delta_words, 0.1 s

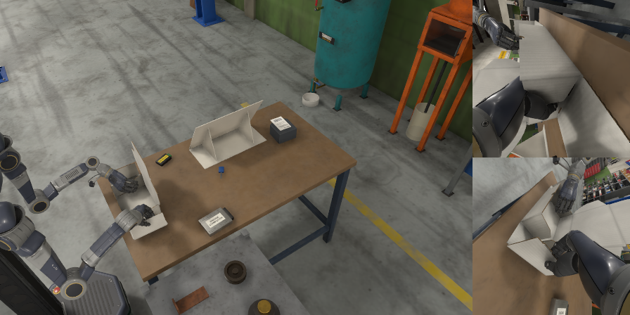R -447 1286 930, 38 91 19, -48 2 88, 0, tips 15 38 124, 20 51 124, 4 52 125, -13 53 123, -28 51 110. L -583 1362 1201, 64 70 30, -49 8 87, 0, tips 16 -41 123, 21 -55 125, 4 -54 124, -12 -52 120, -27 -53 108. Base. Camera 2186, -3 69 72, 100 4 0

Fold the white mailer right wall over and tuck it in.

R left 15 up 18 away 26 tipnear 2 tipright 1t503522491i500492496m500495498r501493496l500499500 L down 9 near 2 tipaway 1 tipright 2t501488496i499511496m500502499r500500500l500500500 B500500500
